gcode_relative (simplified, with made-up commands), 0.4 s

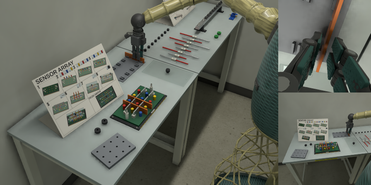R 780 -514 47, 0 1 -100, -40 -91 -1, 21. Camera 549 1049 1058, 11 -76 -64, -99 -15 1

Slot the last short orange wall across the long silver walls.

G91 G1 X0.0 Y0.0 Z0.0 A0.0 B0.0 C0.0 S0.0
